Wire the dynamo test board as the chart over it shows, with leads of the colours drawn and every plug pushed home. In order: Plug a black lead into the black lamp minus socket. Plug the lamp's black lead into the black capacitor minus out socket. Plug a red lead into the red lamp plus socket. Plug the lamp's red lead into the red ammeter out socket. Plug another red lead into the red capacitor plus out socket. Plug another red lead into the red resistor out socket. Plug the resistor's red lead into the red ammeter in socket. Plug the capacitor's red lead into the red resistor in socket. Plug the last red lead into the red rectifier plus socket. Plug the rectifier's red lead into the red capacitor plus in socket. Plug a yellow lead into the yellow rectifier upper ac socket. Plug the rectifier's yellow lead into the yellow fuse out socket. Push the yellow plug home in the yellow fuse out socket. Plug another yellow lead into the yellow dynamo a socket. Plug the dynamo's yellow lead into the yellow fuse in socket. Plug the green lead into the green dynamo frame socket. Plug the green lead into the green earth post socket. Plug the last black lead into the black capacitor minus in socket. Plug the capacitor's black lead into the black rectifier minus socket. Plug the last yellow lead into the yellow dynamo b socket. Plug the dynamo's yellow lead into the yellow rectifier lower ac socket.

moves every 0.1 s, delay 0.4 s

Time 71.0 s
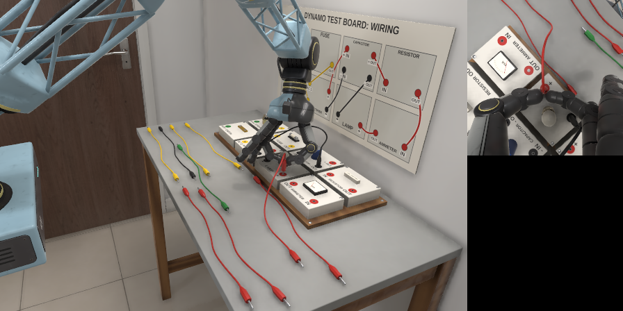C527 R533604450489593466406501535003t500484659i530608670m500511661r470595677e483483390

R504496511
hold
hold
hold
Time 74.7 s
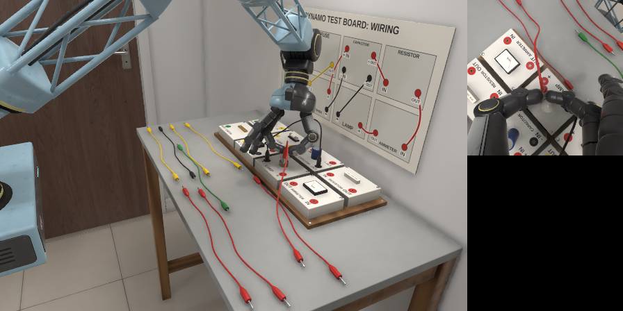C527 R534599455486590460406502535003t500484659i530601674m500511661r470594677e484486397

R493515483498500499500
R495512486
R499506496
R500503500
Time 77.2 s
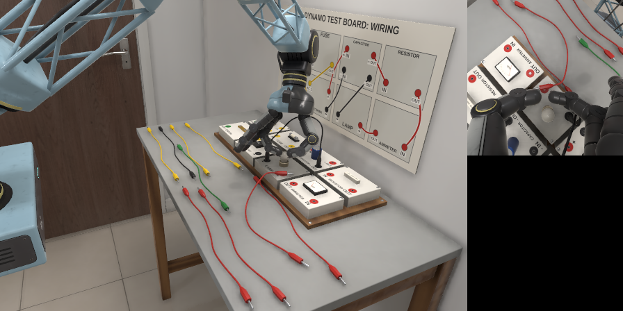C527 R532599450487590458406503535012t500481658i530616664m500517660r470621660e482483395

R500478500
R499470499501502500500
R500470499503504499500
R500477498508509498500
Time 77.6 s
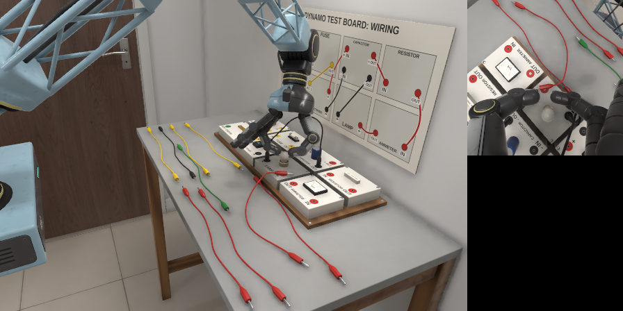C527 R532598450487590458406503535016t500479658i530624657m500519660r470624657e482483395

R500486497513515496500
R499495495517521493500
R498502494520525490500
R498507494520527487500
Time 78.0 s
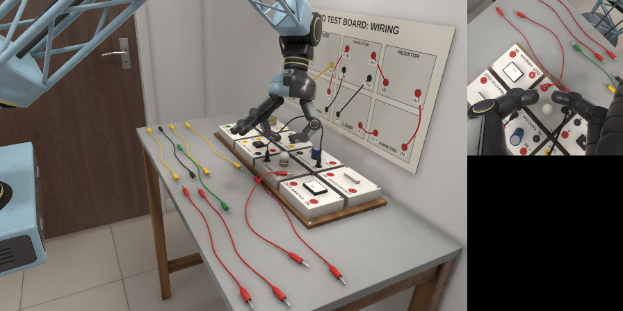C527 R532588450487591460407503538019t500478657i530624657m500521660r470624657e479478392

R498511495519527486500
R497514496517526485500e473477473
R497515496514524484500e479484474
R497518497511519487500e486490486
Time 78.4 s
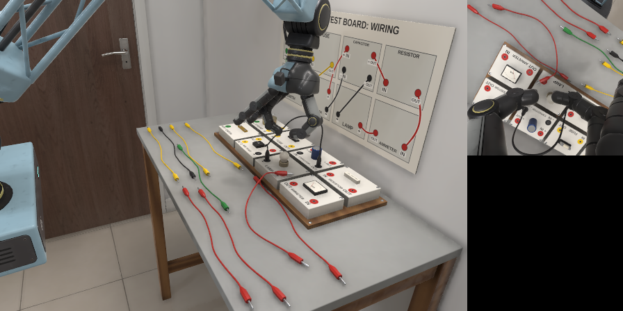C527 R532584450488598482419501559020t500477657i530624657m500521660r470625657e471468379

R498523499508513490500e491493503
R499526500505508494500
R498526499
R499519499
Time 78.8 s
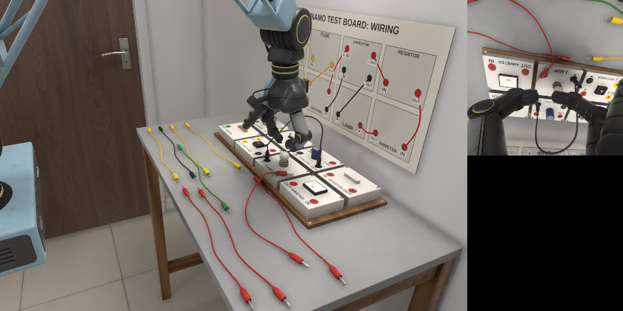C527 R532590448511599510452496588020t500477657i530624657m500521660r470625657e461458368

R500509500
hold
hold
R500500500
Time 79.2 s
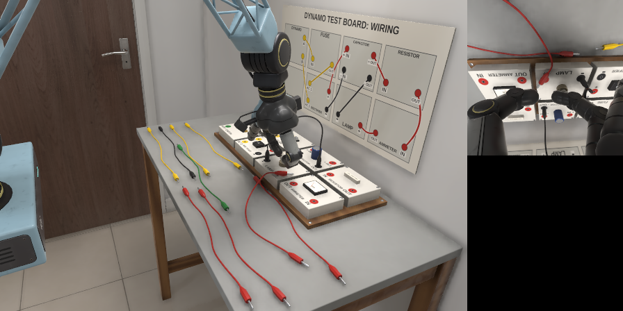C527 R531599448521596516464493593020t500477657i530624657m500521660r470625657e460458370

hold
hold
R500501500
R501507500
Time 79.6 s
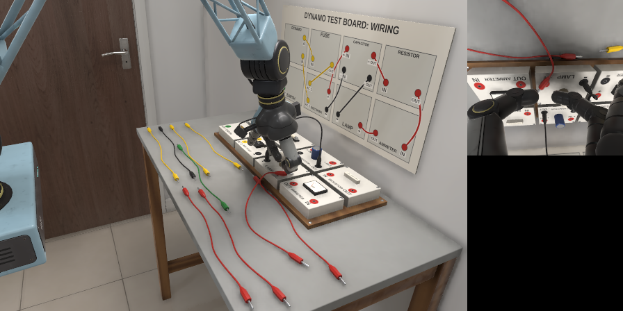C527 R531603448521596516463493593020t500477657i530624657m500521660r470625657e461459371

R501513500
R501514500
R500512500
R500510500
R500509499
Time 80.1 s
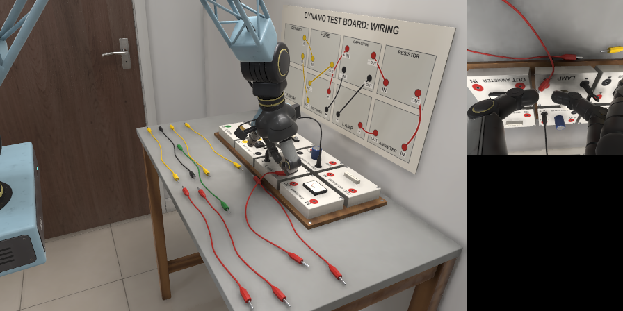C527 R531604448521596516463493593020t500477657i530624657m500521660r470625657e462459371

R500505500
hold
Rt500499502
hold
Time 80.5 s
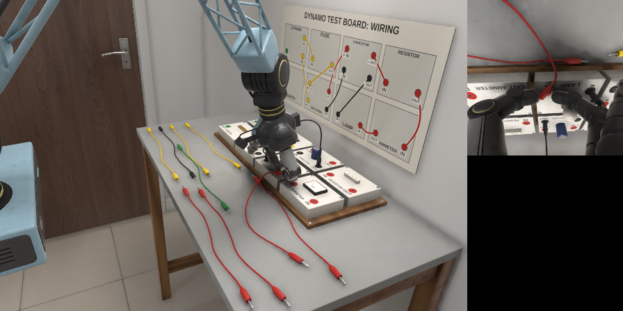C527 R532610448521596516463493593020t500477657i530624657m500521660r470625657e464461373

Rt500501502m500498500
R500499501t500504501m500495500
R500497501500500500500
Rt500504501m500495500
R499498500t500504500m500495500
Rm500495500
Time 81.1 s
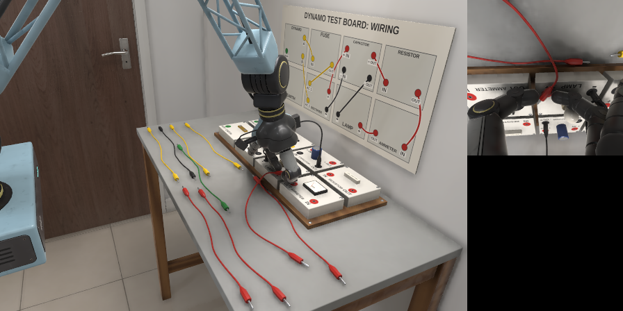C527 R532610448521596516463493593019t500478657i530624657m500521660r470625657e465462374

Rt500504500m500495500
Rt500504500m500498500
Rt500501499m500497498
Rt500503498i500498502m500494497r500498502
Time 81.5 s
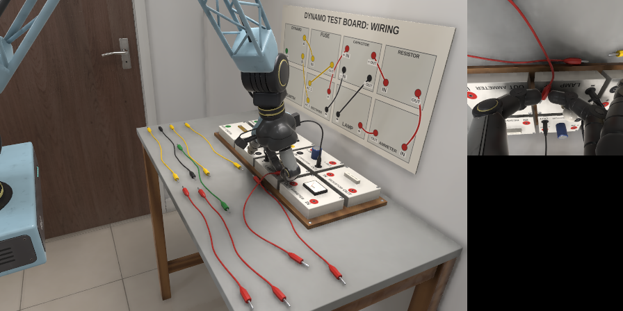C527 R532609448521596516463493593009t500482658i530624657m500515660r470625657e464461374

Ri500497503r500496503
Rt500503498i500495504m500493497r500495504
Rt500504498i500495504r500496504
Rt500504497i500496503m500492496r500493505
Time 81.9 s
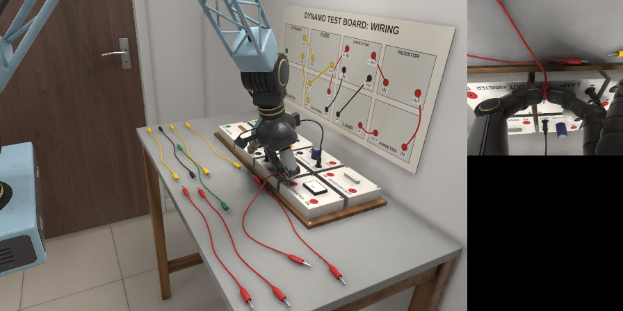C527 R532609448521596516463493593004t500485658i530624657m500512660r470624657e464461374

Rt500505497i500494505m500491495r500492506
Ri500493505m500490495
Rt500506497r500493505
R500498500t500506496i500497502m500489494r500494504
R501488500t500507496i500495503m500488494r500495503
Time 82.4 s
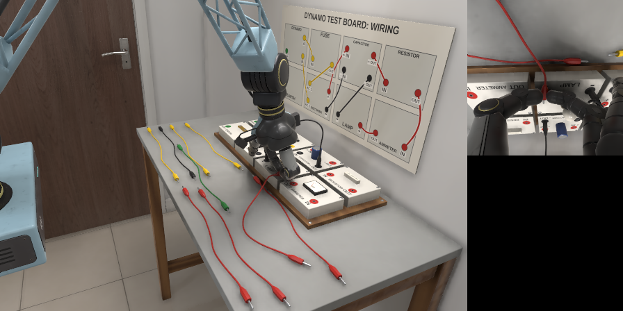C527 R532609448521596516463493593004t500484658i530619662m500512660r470618662e464461374

R501475500i500494504m500487493r500496502
R501459500t500508495i500494504r500496502
R500447500t500509495i500494504m500486492r500495503
R499444500
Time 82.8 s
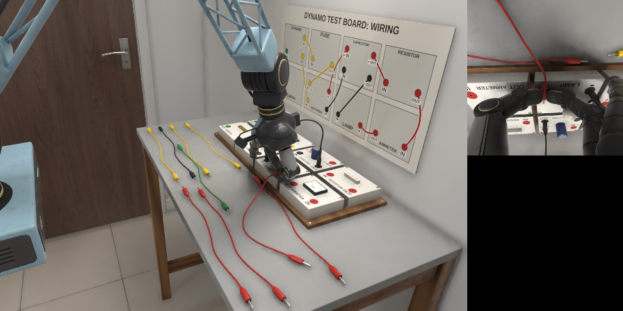C527 R532609448521596516463493593004t500484658i530613666m500512660r470610668e464461373

R499449500499500502500t500510494i500496502m500484491r500495503
R497463501497497507500i500497502m500484490r500495502e498500484
R493477500495493512500i500497502m500483490r500495502e518513480
R490490499492490518500i500496502r500496502e533524487
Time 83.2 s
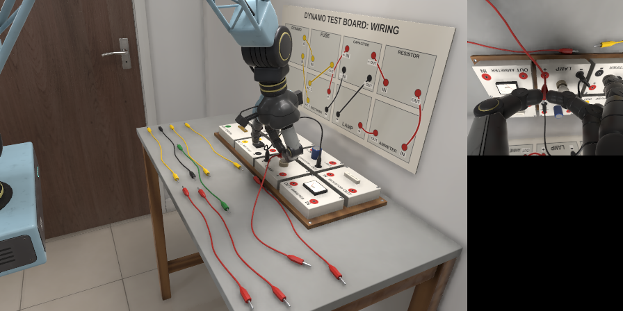C527 R532593448522596516463493593003t500484658i530606671m500511660r470605671e456455369

R485500500489487523500i500498501r500497502
R482513503487485526500
R482524502485485526500t500511493i500498501r500498501
R484537501485486523500
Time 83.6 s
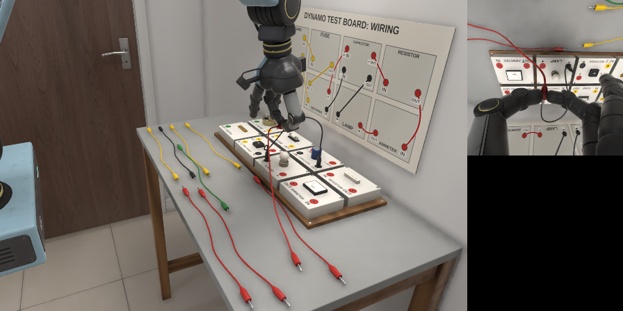C527 R530576448513598513459494591003t500484659i530602673m500511661r470598674e453454362

R485548502486488519500
R490555501490493512500
R496556500496497504500
R498545499
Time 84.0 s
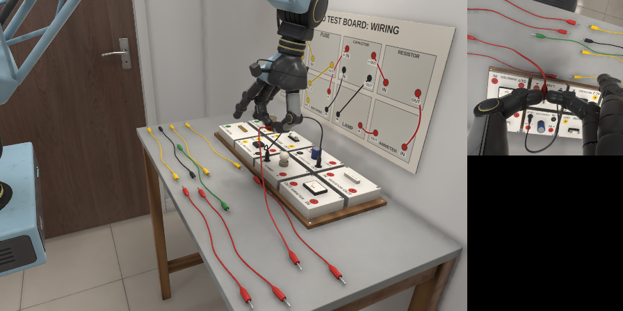C527 R522580447478597494444492582003t500484659i530600674m500511661r470596676e473469366

R499532499
R500518501500500500500e507511500
hold
hold
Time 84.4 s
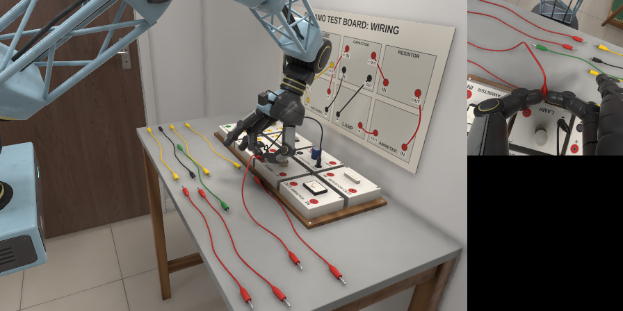C527 R518602447462589477436492576003t500484659i530598675m500511661r470595676e487487377

hold
hold
hold
hold
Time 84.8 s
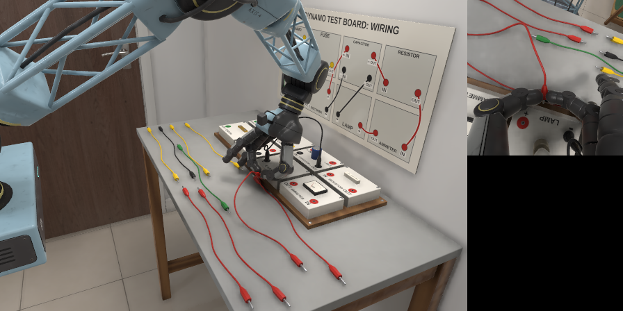C527 R518611447462589477436492576003t500484659i530598675m500511661r470595676e491492378

hold
hold
R503497502
R506495505500500499500
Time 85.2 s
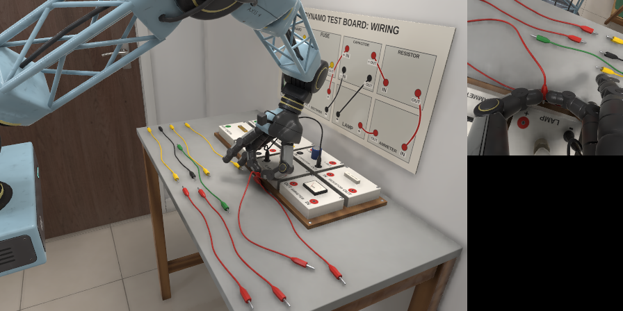C527 R517611447462589477436492576003t500484659i530598675m500511661r470595676e491492377

R507493506501500498500
R506492505502500498500
R506491504502500498500
R507492505502500497500
R507494507503500497500
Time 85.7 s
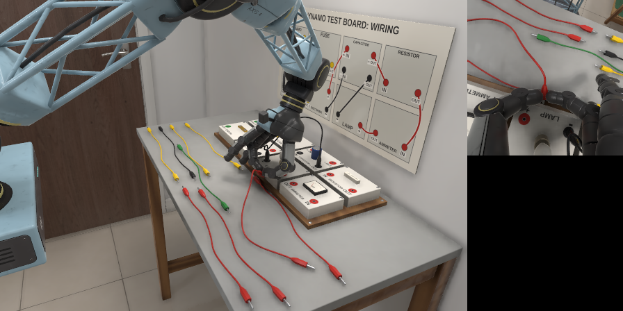C527 R519610448462590477436492576003t500484659i530598675m500511661r470595676e491492378

R507496506
R506498505502501498500
R503499504
R501497502
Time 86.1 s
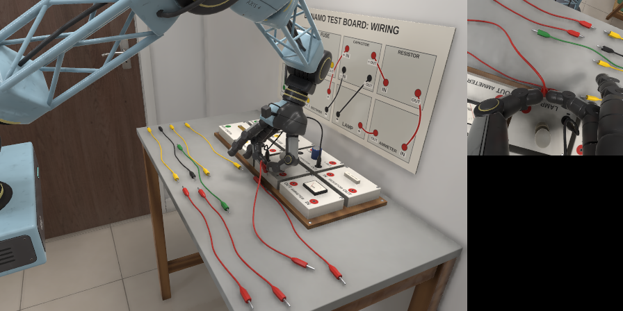C527 R522606450465592479435493576003t500484659i530598675m500511661r470595676e489490378

R501494501
R500485500
R500476500
R500466500500499500500
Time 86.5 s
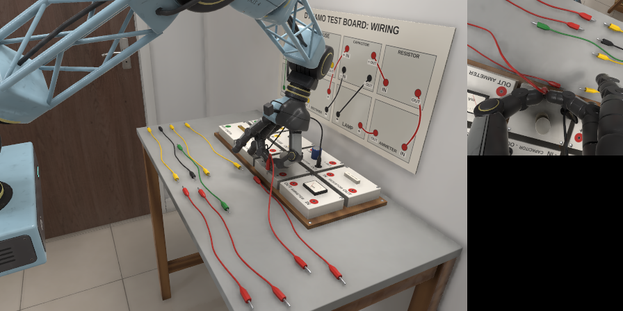C527 R524605453468593482436492576003t500484659i530598675m500511661r470595676e489489378

R502461500500498500500
R505468501499492499500
R510480502498485499500
R515491503497478498500
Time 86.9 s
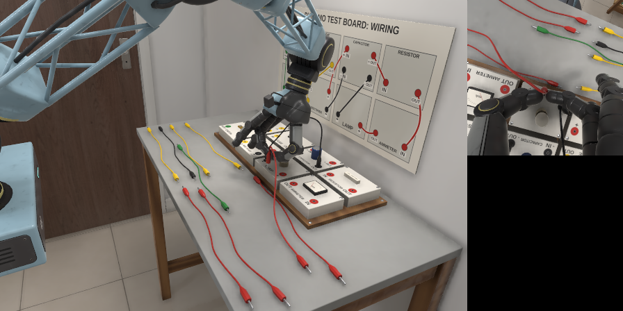C527 R524599453468593483436492576003t500484659i530598675m500511661r470595676e487487378

R517496503497473497500e504507513
R515502502498476497500
R512510502498481497500
R507523501499489498500
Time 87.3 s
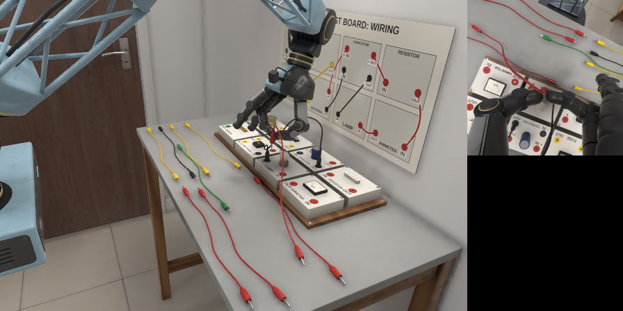C527 R526586453472593478427494568003t500484659i530598675m500511661r470595676e484482379

R502533501500495499500
R500533500
R500525500
R499514500
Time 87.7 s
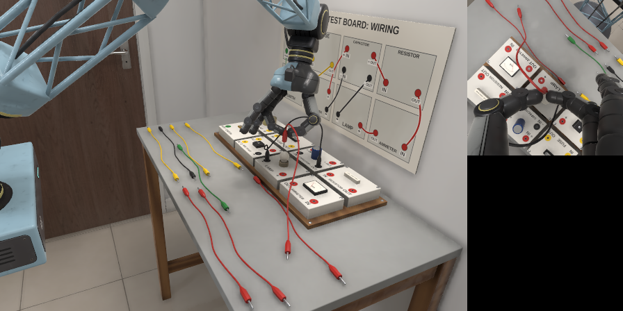C527 R533586454485593467408499539003t500484659i530598675m500511661r470595676e485485383

hold
hold
hold
hold
